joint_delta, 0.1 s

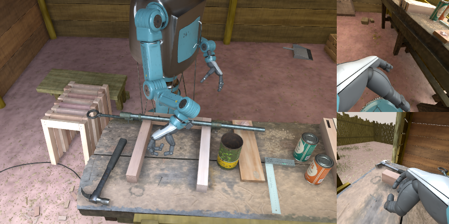R joints 20 14 23 98 -42 -105 119, 379 -585 75, 30 -46 -84, -84 -54 0, 9, tips 18 30 106, 18 64 108, 6 44 74. L joints -29 0 -19 128 3 -56 61, 276 42 -17, 2 -75 -67, -80 -41 43, 96, tips 15 12 123, 21 -106 124, 4 -106 125. Torso joints 276. Camera 771 -1095 931, -41 59 -69, 82 57 0

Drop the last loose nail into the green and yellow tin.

R497500505490501505508501t500500500i500500500m500500500
